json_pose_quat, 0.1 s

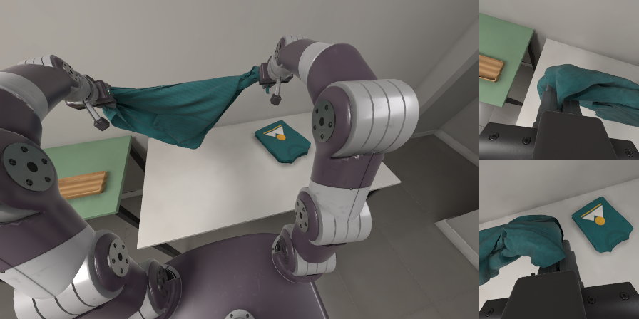R 576 -252 1431, 70 -6 -71, -9 -100 0, 8. L 575 280 1431, 70 9 -71, 13 -99 0, 11. Base. Camera 16 -17 1754, 60 -14 -79, -23 -97 0
{"right": {"position": [0.576, -0.252, 1.431], "rotation": [0.015, 0.925, -0.041, 0.379], "gripper": 0.008}, "left": {"position": [0.575, 0.280, 1.431], "rotation": [0.025, -0.923, -0.060, -0.379], "gripper": 0.011}, "base": [0.000, 0.000, 0.000]}

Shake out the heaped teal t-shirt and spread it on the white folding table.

{"right": {"position": [0.576, -0.253, 1.410], "rotation": [0.016, 0.924, -0.044, 0.379], "gripper": 0.004}, "left": {"position": [0.574, 0.281, 1.410], "rotation": [0.026, -0.923, -0.062, -0.379], "gripper": 0.006}}
